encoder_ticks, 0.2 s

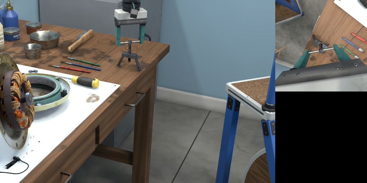R joints -53 37 88 -1 56 56, 640 502 114, 1 0 -100, 5 100 0, 80. Camera -863 1164 686, 82 -38 -43, -41 -91 4
1446,2464,3045,2041,2682,2685,80

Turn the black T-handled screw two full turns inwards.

1447,2465,3045,2047,2680,2994,77
